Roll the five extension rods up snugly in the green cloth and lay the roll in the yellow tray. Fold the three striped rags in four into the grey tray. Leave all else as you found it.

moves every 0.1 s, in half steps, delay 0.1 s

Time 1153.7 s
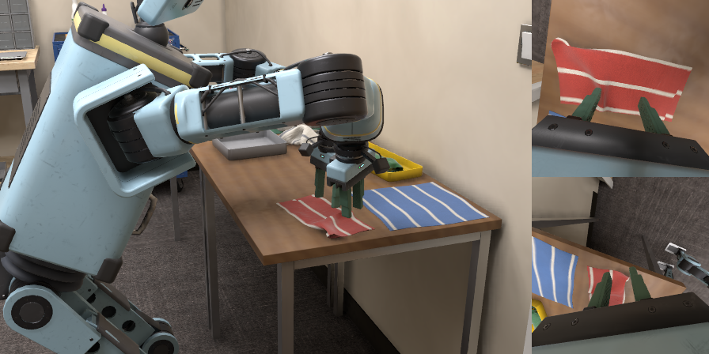C520 R544627553507598516430517430032e521546474 L533641598495600497457500590069e486569655

R524496499499524508503e503496510 L493506498503500495500
R524498499499524508500e503496510 L495506497503500495500
R526498497499524508500e504500512 L498506497502500496500
R527498499499524508500 L497508500500500497500
R528498501499524508500 L497512500
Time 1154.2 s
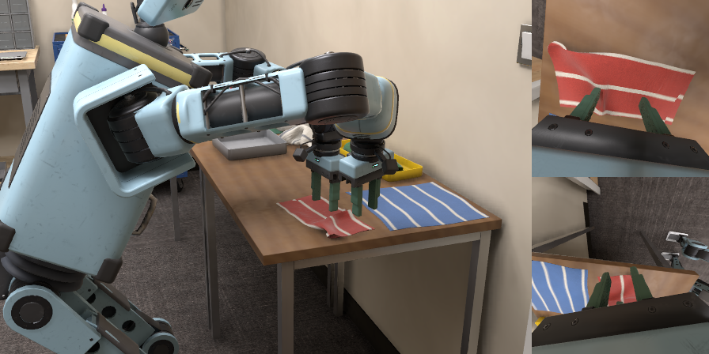C520 R551627552503599514415510447035e522546477 L532643597499600499457500590069e485569656

R528498501499524508500 L497516500
R528500503500524510500 L497518500502500499500
R527500505499522508500 L499518498
R525500506498520507500 L499516498
R519500505499514506500 L500512500
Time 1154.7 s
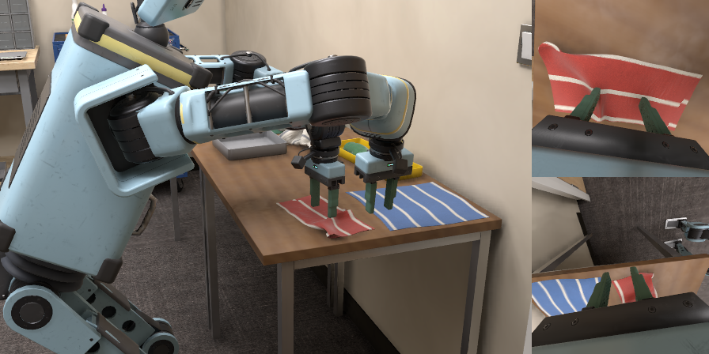C520 R558626553497599513406502466035e524548482 L531647597499600500457500590069e486571655

R512500503501510504500 L500508500
R508500501 L500506500
R503500500500502500500 L500502500
hold
hold
hold
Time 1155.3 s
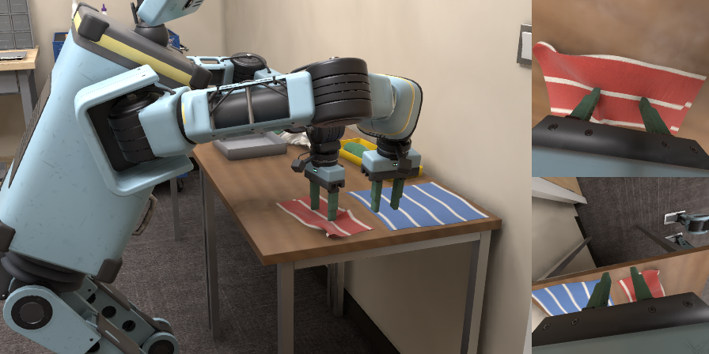C520 R560626554496599514404500471035e524549483 L531649597499600500457500590069e486572655

L500502500
L500504500
L500506500
L500508500
L500508500
L500508500
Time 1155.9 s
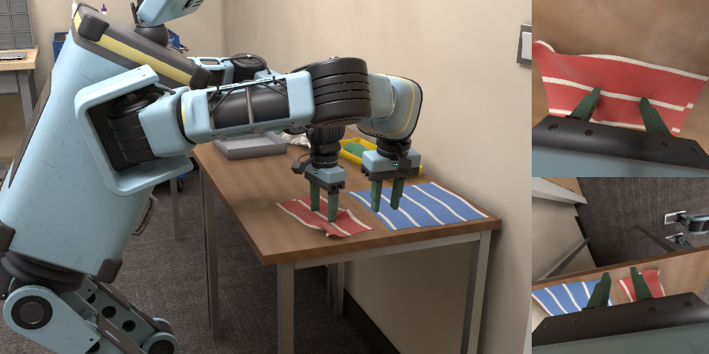C520 R560626554496599514404500471035e524549483 L531650597500600500457500590069e486573655

L498510501
hold
L498510501499500498500
hold
L500510500500500500500
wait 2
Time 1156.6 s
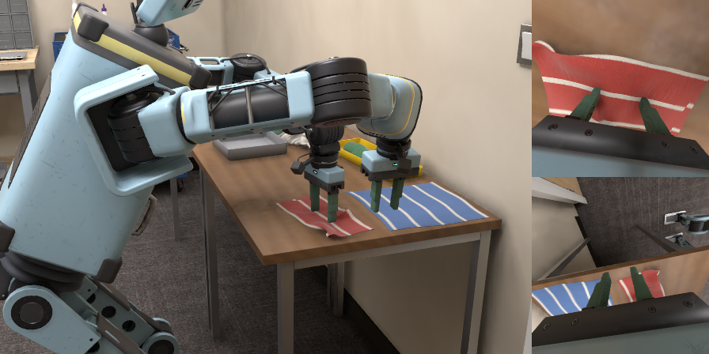C520 R560626554496599514404500471035e524549483 L531650597500600501457500590069e486573655

L498508501500500500493
hold
hold
hold
L500508500498500501493
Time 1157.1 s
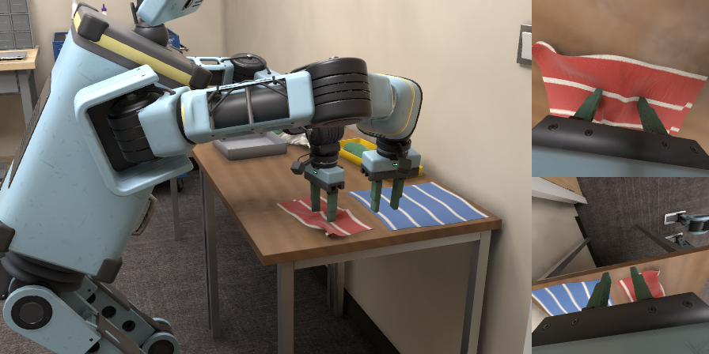C520 R560626554496599514404500471035e524549483 L531650597500600501457500590062e486573655

hold
hold
L498506501
L498506501500500500492
L500508500
hold
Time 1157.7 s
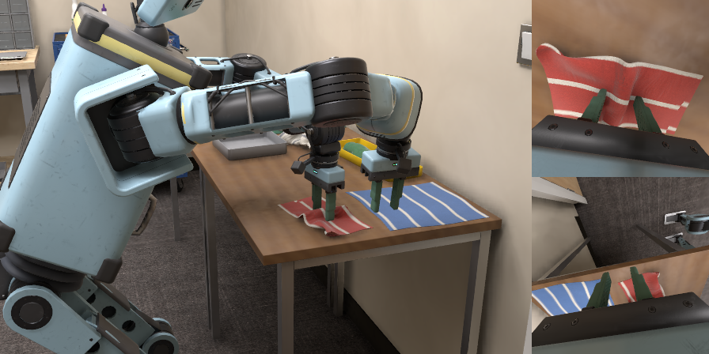C520 R560626554496599514404500471035e524549483 L531650597500600500457500590048e486573655

hold
L498508501500500500493
hold
hold
hold
L498506501500500500493
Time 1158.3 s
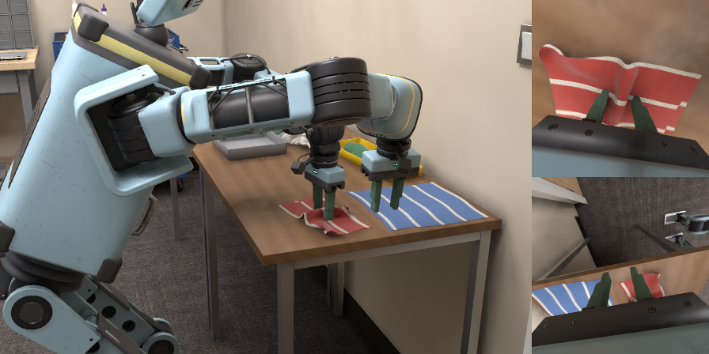C520 R560626554496599514404500471035e524549483 L531650597500600500457500590041e486573655

L498508501
hold
hold
L500508500500500500493
hold
hold
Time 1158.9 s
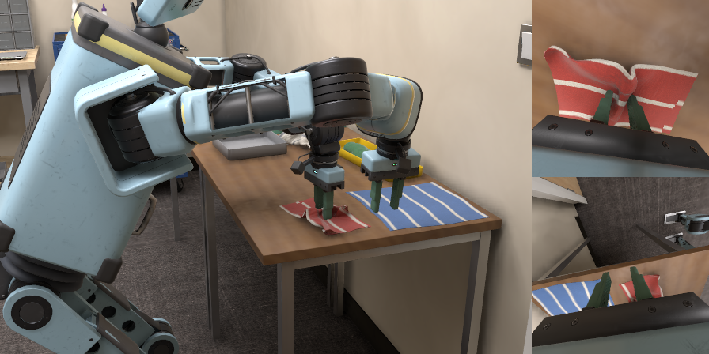C520 R560626554496599514404500471035e524549483 L531650597500600500457500590028e485573655

hold
L498506501500500500492
hold
L500508500
hold
L498508501500500500493
hold
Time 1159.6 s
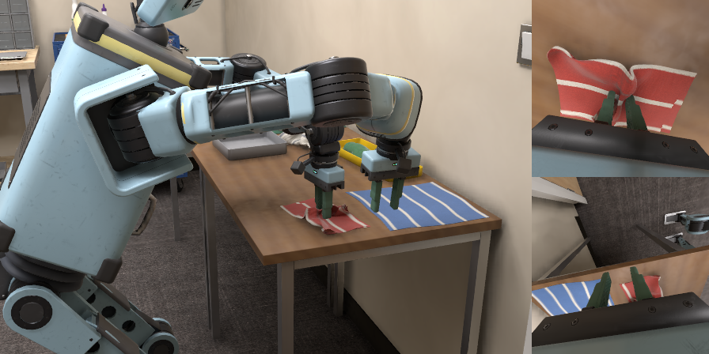C520 R560626554496599514404500471035e524549483 L531650597501600500457500590014e485573655

L498508501
hold
L498508501501500502494
hold
L498508501
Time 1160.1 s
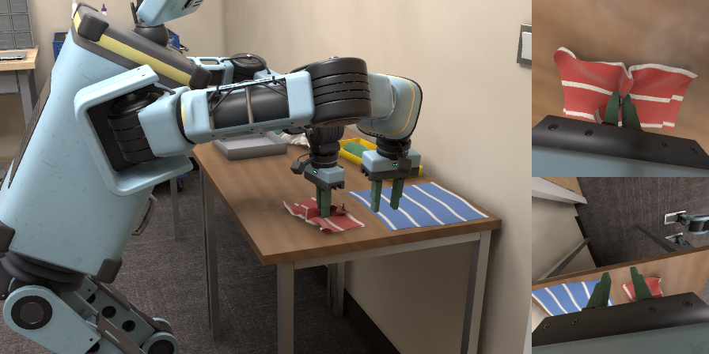C520 R560626554496599514404500471035e524549483 L531650597500600500457500590007e486573655

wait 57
L498496501
L498484501
L498468501498500501495
L498454501
L498446501
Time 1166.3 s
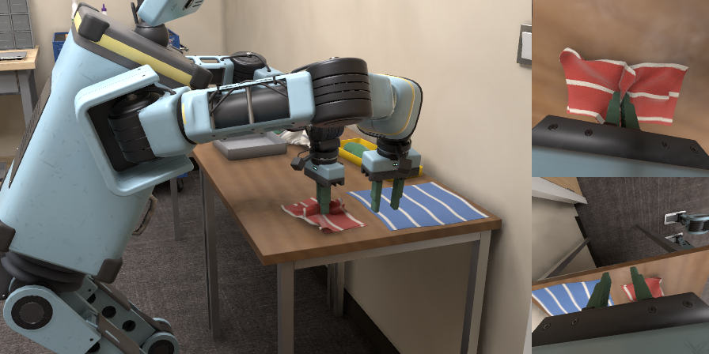C520 R560626554496599514404500471035e524549483 L531645597500600500457500590003e485569656

L498440501500502500500
R500500500 L498436504500504500500
L495438507501506502500
L496440508501506502500
L496440511500508500500
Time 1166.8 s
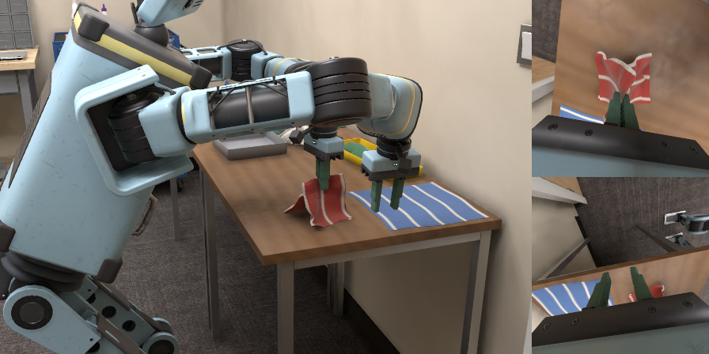C520 R560626554496599514404500471035e524549483 L530629598500600500460500592003e484561659

L494442515500508500500
L492444519500506500500
L493450521500506500500e486470518
L492456522500506500500e485470520
L493466521500506500500
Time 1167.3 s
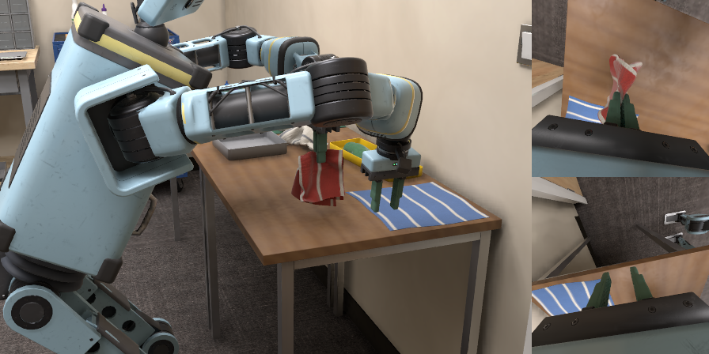C520 R560626554496599514404500471035e524549483 L529614603500600500466500594003e480553664

L494478515
L497488510
hold
hold
hold
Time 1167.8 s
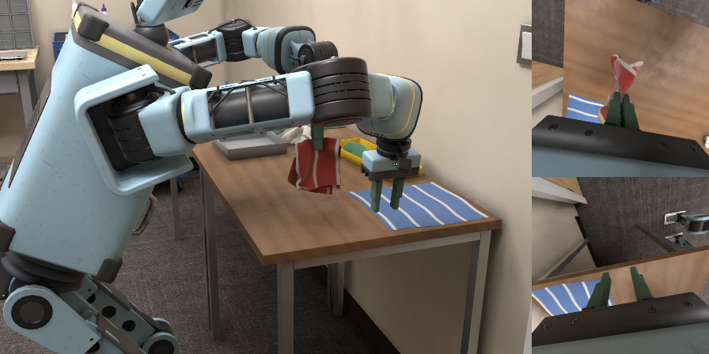C520 R560626554496599514404500471035e524549483 L528609605500600500467500595003e479551665

hold
hold
hold
hold
hold
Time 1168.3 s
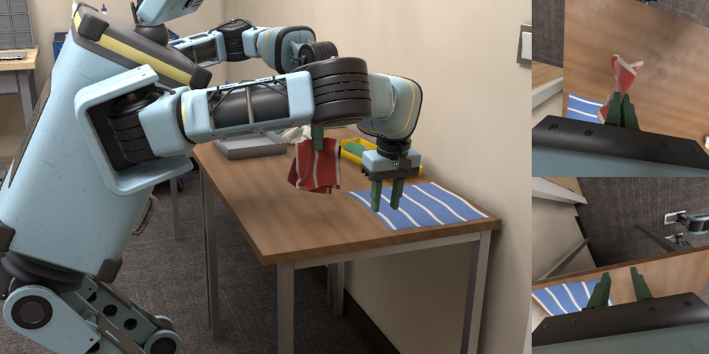C520 R560626554496599514404500471035e524549483 L528609605500600500467500594003e479551665

hold
hold
hold
B503502500
B512507500
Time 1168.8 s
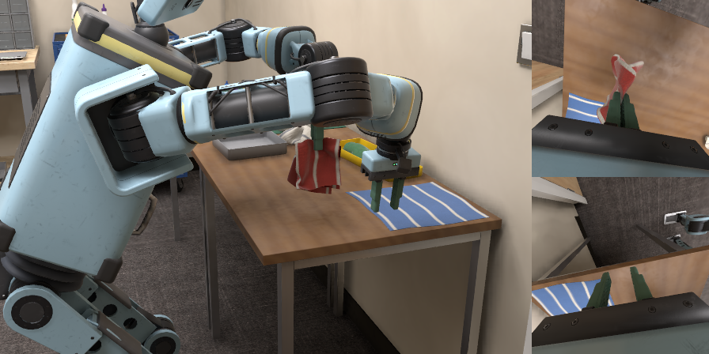C520 R560626554496599514404500471035e524549484 L528609605500600500467500594003e479551666

B525514500
B538521501
B546526501
B550528500
B548527500
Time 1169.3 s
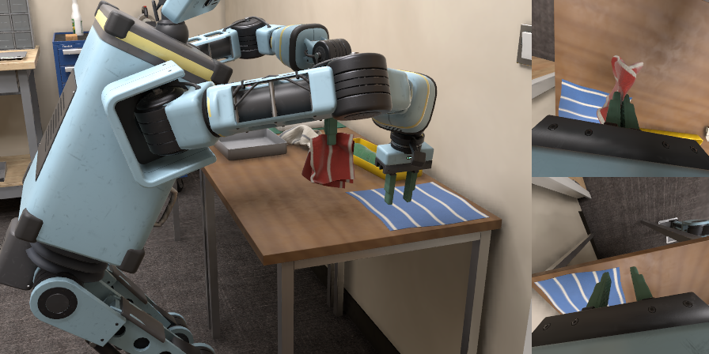C520 R574626569496599514404500471035e540549500 L541610620500600500467500594003e495551682

B540523500
B530517501
L495498497 B516509500
hold
hold
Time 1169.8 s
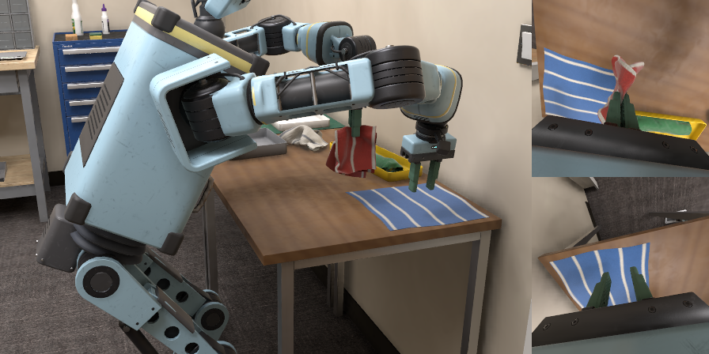C520 R587627583496599513404500471035e551549512 L555610635499600499467500594003e506551694

hold
hold
hold
hold
hold
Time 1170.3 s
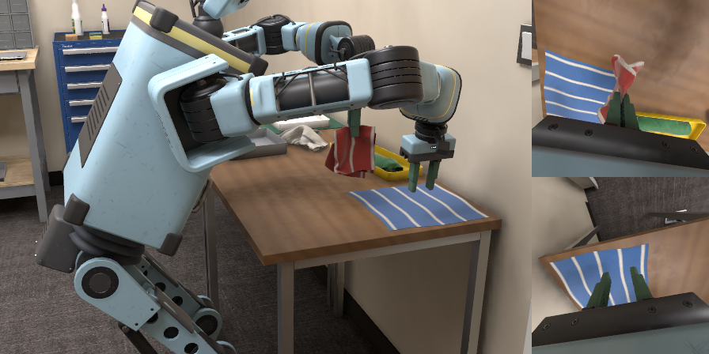C520 R586626582496599514404500471035e551549511 L554610634500600500467500594003e505551693

hold
hold
hold
hold
L497500502500494500500
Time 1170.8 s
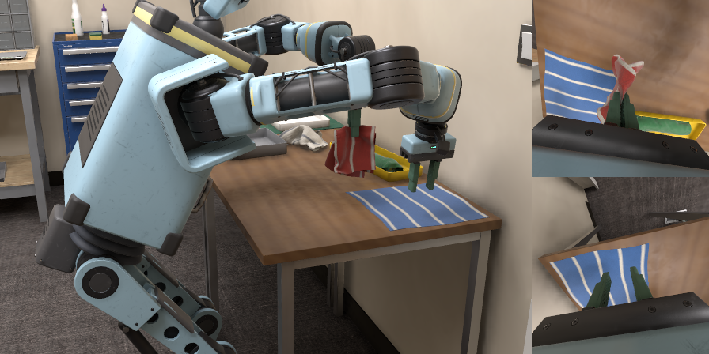C520 R586626582496599514404500471035e551549511 L554610633500600500467500594003e505551693

L494500505500488500500
L489500509500480500500
L487500513500474500500
L484500515500470500500
L482500516500466500500
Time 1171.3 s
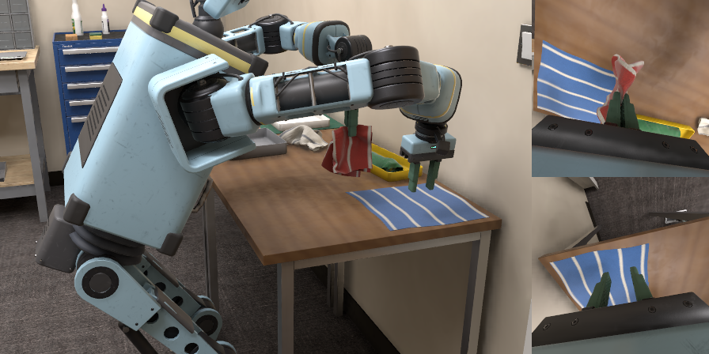C520 R586626582496599514404500471035e551549511 L551610636500600500452500588003e503551697

L481500518500464500500
L481500518500466500500
L481500518500464500500
L481500518500464500500
L481500518500464500500e484490518
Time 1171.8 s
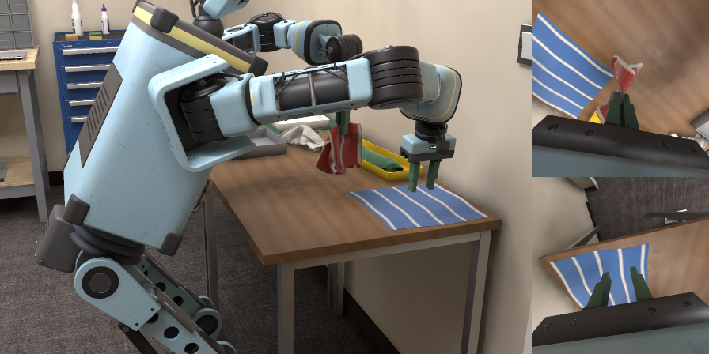C520 R586626582496599514404500471035e551549511 L546610640500600500426500567003e499550702

L481500518498466501500e484492518
L481500518498466501500e484494518
L480500520500464500500
L480500520500464500500
L479500519500464500500
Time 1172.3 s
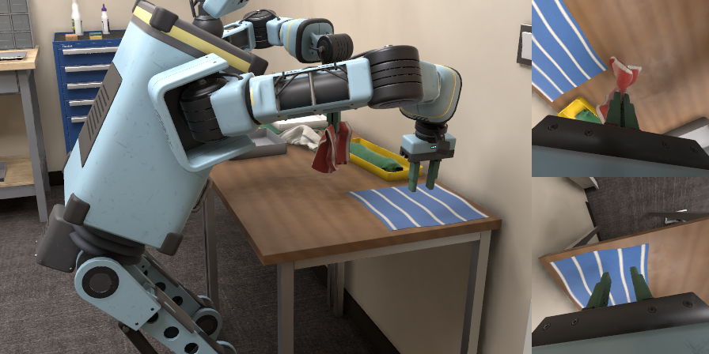C520 R586626582496599514404500471035e551549511 L541610645500600500408500540003e494548707

L479502519501464502500
L480502520501466502500
L480500520500466500500
L480500520500464500500
L479502522500464500500
